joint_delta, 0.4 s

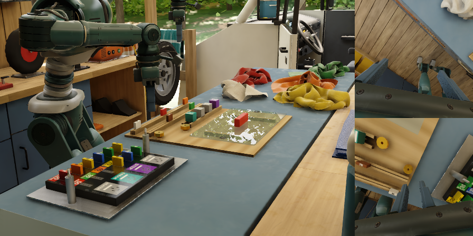R joints 88 86 -95 123 -94 85 28, 342 -371 111, 1 0 -100, 17 -99 1, 25. L joints -30 125 30 110 117 -76 34, 411 325 234, 0 0 -100, 0 -100 0, 110. Torso joints 436. Base. Camera 468 -1590 435, -4 96 -29, 100 3 -3

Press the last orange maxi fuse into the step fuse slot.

R530315465505502491543500 L499500500500500501500500 B500500500
